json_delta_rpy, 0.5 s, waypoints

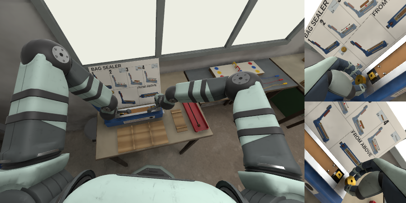R 520 -2 112, 0 1 -100, 96 27 0, 18, tips 12 25 104, 20 56 105, 5 55 105, -8 36 47. L 454 241 111, 0 0 -100, -90 -43 0, 18, tips 13 -23 104, 20 -54 105, 5 -53 105, -8 -36 47. Base. Head 4 57. Camera 126 6 759, 54 4 -84, 7 -100 0

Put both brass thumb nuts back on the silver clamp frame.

{"right": {"position": {"x": -0.2, "y": 0.1, "z": -6.4}, "grip": 0.04, "thumb": {"thumb_x": 0.6, "thumb_y": 12.1, "thumb_z": -3.3}, "index": {"index_x": -1.0, "index_y": -6.3, "index_z": -1.4}, "middle": {"middle_x": 0.0, "middle_y": -5.6, "middle_z": -2.0}, "ring": {"ring_x": 0.0, "ring_y": 0.0, "ring_z": -0.1}}, "left": {"position": {"x": 0.2, "y": 0.5, "z": -6.4}, "rotation": {"roll": 0.0, "pitch": -0.1, "yaw": 0.0}, "grip": 0.04, "thumb": {"thumb_x": 0.1, "thumb_y": -9.9, "thumb_z": -2.7}, "index": {"index_x": -0.5, "index_y": 4.9, "index_z": -1.0}, "middle": {"middle_x": -0.1, "middle_y": 4.5, "middle_z": -1.3}, "ring": {"ring_x": 0.0, "ring_y": 0.0, "ring_z": -0.1}}}
